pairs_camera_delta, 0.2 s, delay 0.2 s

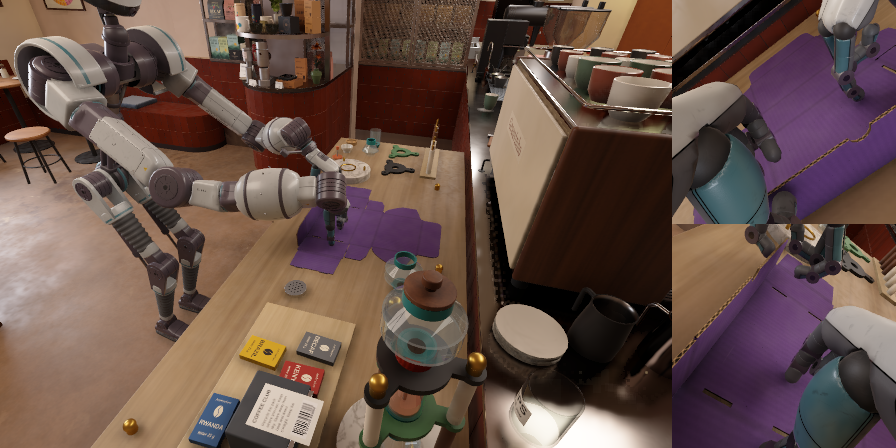R 0 28 1141, 0 82 57, 30 -54 79, 46, tips 22 13 153, 21 103 154, 8 54 91. L -26 -111 1284, 8 84 54, -92 -14 36, 20, tips 24 -31 133, 25 -88 135, 8 -54 93. Base. Camera 693, 1 -82 -57

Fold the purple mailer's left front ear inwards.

R: position x=-2 y=+20 z=+12 rotation rx=-0.1 ry=-0.4 rz=+0.5 grip=+2 thumb thumb_x=+0 thumb_y=-1 thumb_z=+0 index index_x=+1 index_y=+1 index_z=+0 middle middle_x=+0 middle_y=+0 middle_z=+0 | L: position x=+9 y=+6 z=+72 rotation rx=+2.2 ry=+8.4 rz=+10.9 grip=+1 thumb thumb_x=+1 thumb_y=+0 thumb_z=+0 index index_x=+0 index_y=+0 index_z=+0 middle middle_x=+0 middle_y=+0 middle_z=+0 | base forward=+0 left=+0 turn_left=+0.0
